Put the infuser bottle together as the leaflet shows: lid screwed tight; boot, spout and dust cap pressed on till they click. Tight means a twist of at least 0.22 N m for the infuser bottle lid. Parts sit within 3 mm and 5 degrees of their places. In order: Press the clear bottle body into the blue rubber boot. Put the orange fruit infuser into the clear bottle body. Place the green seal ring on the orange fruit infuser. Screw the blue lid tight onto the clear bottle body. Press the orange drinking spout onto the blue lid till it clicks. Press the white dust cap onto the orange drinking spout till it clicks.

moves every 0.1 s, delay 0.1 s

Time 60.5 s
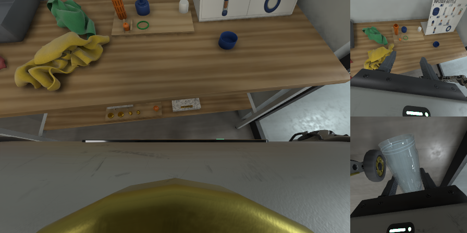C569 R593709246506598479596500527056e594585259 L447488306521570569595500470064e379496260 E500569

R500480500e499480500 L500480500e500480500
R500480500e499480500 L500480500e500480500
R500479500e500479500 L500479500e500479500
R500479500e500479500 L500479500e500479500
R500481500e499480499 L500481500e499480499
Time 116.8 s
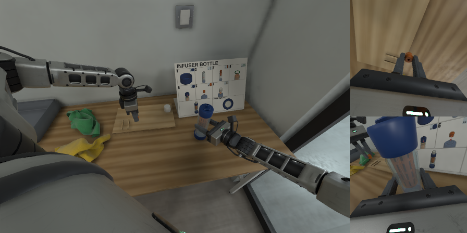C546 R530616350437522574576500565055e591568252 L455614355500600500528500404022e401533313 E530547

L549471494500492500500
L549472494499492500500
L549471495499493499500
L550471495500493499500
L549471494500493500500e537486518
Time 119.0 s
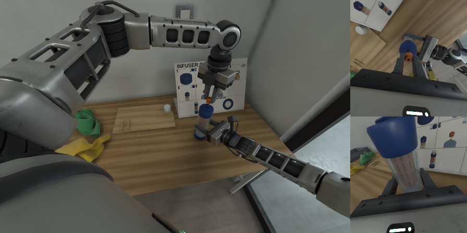C546 R530616350437522574576500565055e591568252 L533579346500600500567500426022e462520333 E530547

L498508500
L498510500
L499509500
L500508500
L500508500
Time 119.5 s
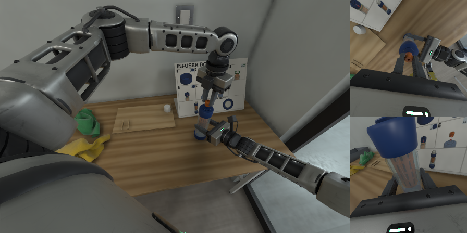C546 R530616350437522574576500565055e591568252 L533583346500600500567500426022e462521333 E530547

L500508500
L500507500
L500505500
L500505500
L500507500
L500508500e502501500
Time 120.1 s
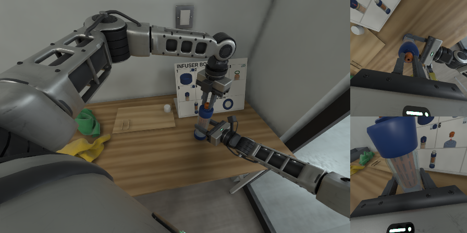C546 R530616350437522574576500565055e591568252 L533586346501600500567500426022e462523334 E530547

Le502500500
hold
L499504500
L499501500
L499499500
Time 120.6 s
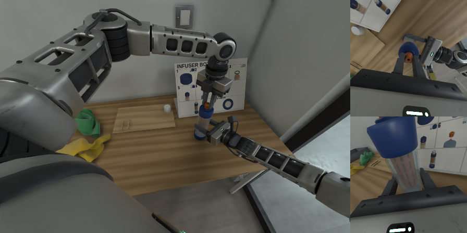C546 R530616350437522574576500565055e591568252 L533586346501600500567500426022e462522334 E530547

L500497500
hold
hold
hold
L500500500
L500501500500499500517
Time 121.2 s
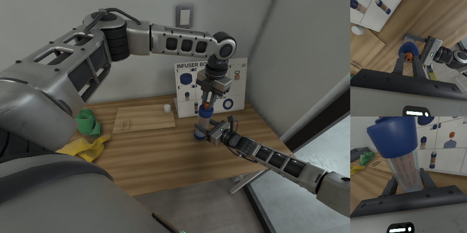C547 R530615350437522574576500565055e591568252 L533586346500600500567500426022e462522333 E530547

hold
hold
hold
L500498500
L500486500501501499500
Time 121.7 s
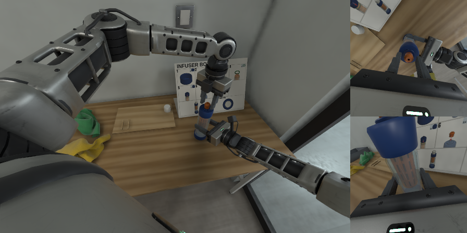C546 R530616350437522574576500565055e591568252 L533586346500600500568500427039e462522333 E530547

L498473503
L486476514502501497500
L473489528503501496500
L465504536504502496500e466503501
L463513538503502497524e467504499
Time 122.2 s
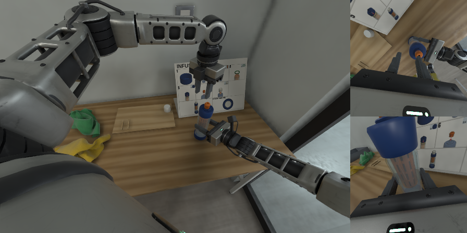C546 R530616350437522574576500565055e591568252 L525577354505600504567499425039e455519334 E530547

L463516539503501497500
L462517539503501497500
L462517538503501497500
L462517539503501497500
L463518538503501496500
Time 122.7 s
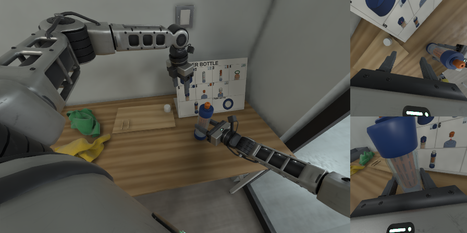C546 R530616350437522574576500565055e591568252 L505586375511599509565500424063e439524333 E530547

L464522537504501496500
L469531532504502496500e489513498
L477540525504502496500
L486548516504501496500
L494552508503501497500
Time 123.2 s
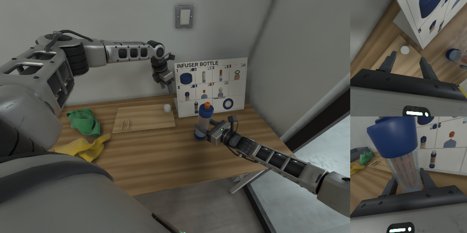C546 R530615350437522574576500565055e592568252 L489602392519597515562500422063e432532331 E530547

L500548502503501497500
L502539500502501497500
L501526500
L501514500501500499500
L501505500
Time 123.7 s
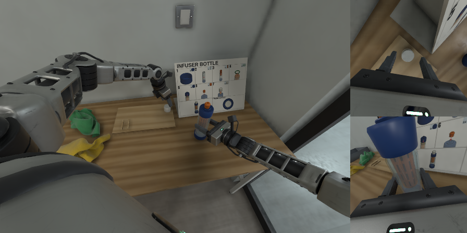C546 R530615350437522574576500565055e592568252 L489622393523596518561500421063e434543331 E530547

hold
hold
L500512500e506503501
L500524500
L500527500
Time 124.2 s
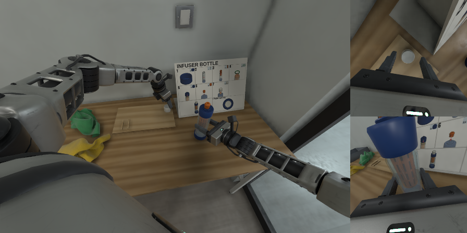C546 R530616350437522574576500565055e591568252 L489627393523596518561500421063e435544331 E530547

L500522500
L500513500
hold
hold
L500500500500500500460
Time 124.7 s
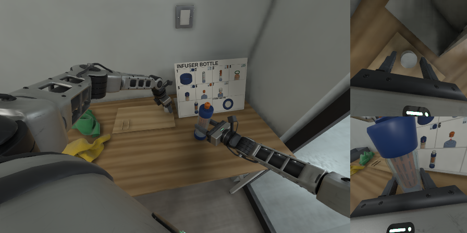C546 R530616350437522574576500565055e591568252 L489635393524595518561500421063e439550330 E530547

L500500500500500500460
L500500500500500500460
L500500500500500500490
L500500500500500500490
L500500500500500500490
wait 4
L500486500
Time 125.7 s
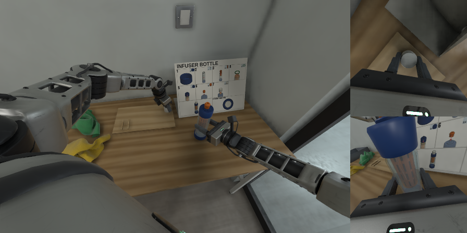C546 R530616350437522574576500565055e591568252 L489634393523595518561500421040e438550330 E530547

L500470500
L500456501500499500500
L501451499e485473501
L504448496500499500500e487472501
L509449490500498500500e489475500
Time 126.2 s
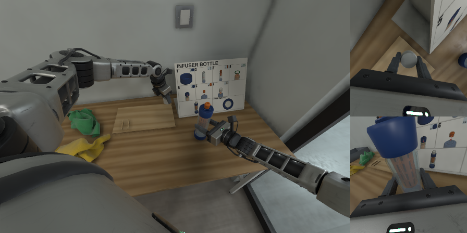C546 R530615350437522574576500565055e591568252 L489615393523595519562500421040e432540331 E530547

L516453483e491479499
L522459477499499500500e495482499
L527466472499499500500e500485500
L531470468e504485501
L533474466500499500500
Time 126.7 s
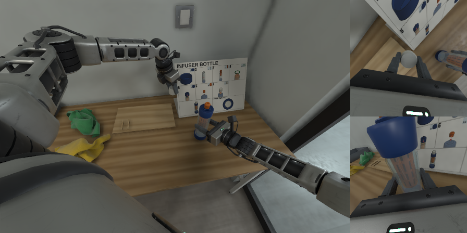C546 R530616350437522574576500565055e591568252 L500593381523595519564500423040e428529330 E530547

L533474466
L533474466499499500500
L533474466500499500500
L533474466500499500500e519484503
L533474466
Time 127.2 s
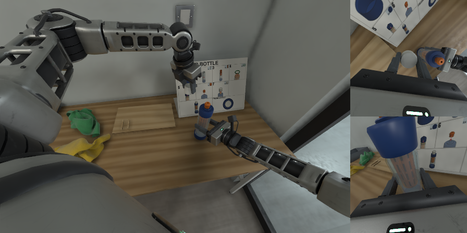C546 R530615350437522574576500565055e592568252 L517578363522595520566501424040e435523332 E530547

L533475466499499500500
L531479468
L523497476500499499500
L514517485500498499500
L506523494
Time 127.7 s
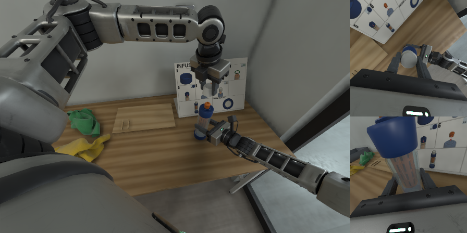C546 R530615350437522574576500565055e591568252 L532571348522595520567500426040e447516333 E530547

L502517498e503504501
L500509500
hold
hold
hold
hold
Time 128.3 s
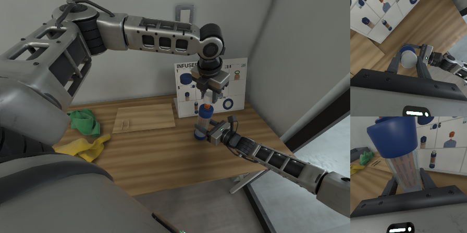C546 R530616350437522574576500565055e591568252 L533577346522595520568500426040e449519333 E530547

L500503501
L500506502500500501500
L500508501
L501509500
L500511500
L500512500
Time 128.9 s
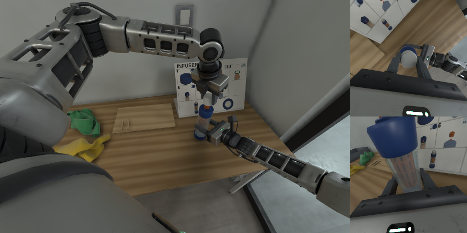C546 R530616350437522574576500565055e591568252 L533580347522596520568500427040e450520334 E530547

L500512500
L500511500
L500509500
L500507500
L500506500
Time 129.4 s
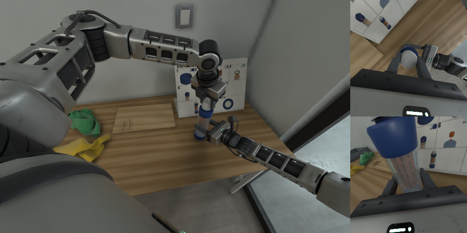C546 R530616350437522574576500565055e591568252 L533586347522596520568500426040e450523334 E530547

L500506500
L500507500
L499509500
hold
L499507500
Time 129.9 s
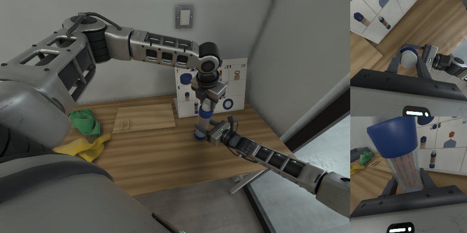C546 R530616350437522574576500565055e591568252 L534587347522595520568500427040e450524334 E530547

L499504500
L499500500
L500498500
L500496500
hold
hold
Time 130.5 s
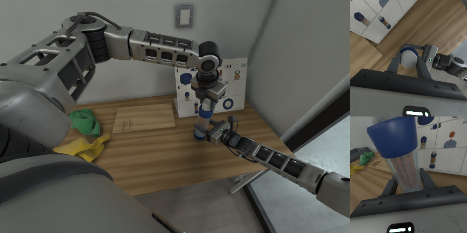C547 R530615350436521574576500565055e591568252 L533587347522595520568500427040e450524334 E530547

hold
L500499500
R501503500499500499533 L500501500500500500517
hold
R500500500500500500500
hold
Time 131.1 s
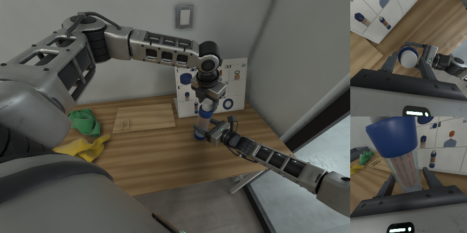C546 R530616350437522574576500565088e591568252 L533587347522595521568500427057e450524334 E530547

R501500498 L500499500
R508497491 L500489500
R516494481 L499476499e497485498
R523492473 L495464494
R526491469 L489460488
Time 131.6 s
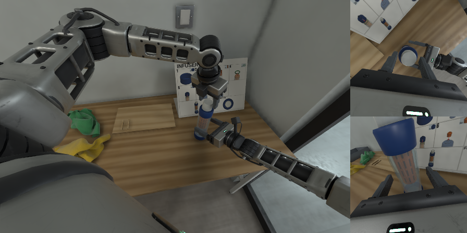C547 R533614346437522574576500565088e596567248 L533581347522595520568500427057e450521333 E530547

R527490468 L481467479
R526491469 L475478473499500500500
R521493475 L477487476
R516494482 L484491482
R508497490 L491497491
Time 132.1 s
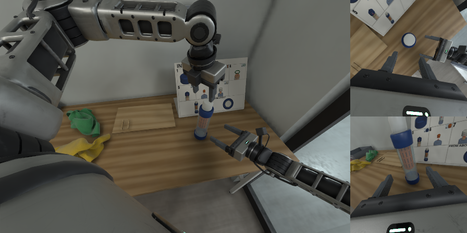C546 R547610330437522574576500565088e610562233 L524566336522595520568500427057e440514331 E530547

L497499497
R500500500
hold
hold
hold
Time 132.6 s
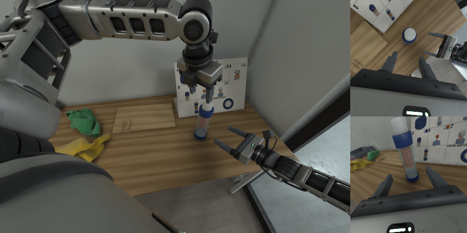C547 R549609327437522574576500565088e612560230 L521565334522596520568500427057e438514331 E530547

hold
hold
hold
hold
hold
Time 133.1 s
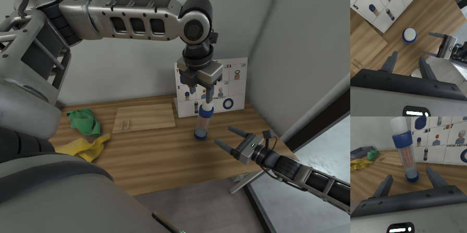C546 R549609327437522574576500565088e612560231 L521565334522596520568500427057e438514331 E530547

hold
hold
hold
hold
hold
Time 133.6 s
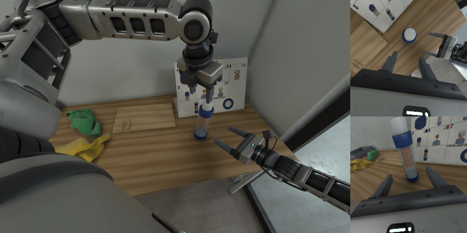C546 R549609327437522574576500565088e612560231 L521565334522596520568500427057e438514331 E530547

done
